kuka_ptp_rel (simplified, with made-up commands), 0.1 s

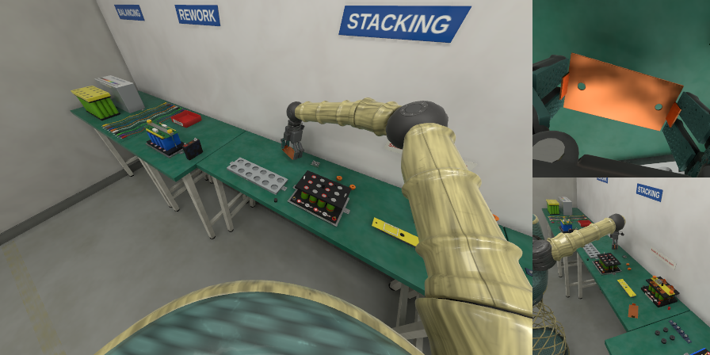R joints 102 9 57 60 -64 -71 94, 942 10 58, 1 0 -100, -78 -63 -1, 107. Torso joints 592. Camera 130 14 644, 70 12 -70, 17 -99 0

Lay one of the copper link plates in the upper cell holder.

PTP_REL {A1 1.17, A2 2.02, A3 0.32, A4 4.26, A5 -1.16, A6 0.51, A7 -5.17}
GRIP(100.0)
SET_torso({t1 -1.6})
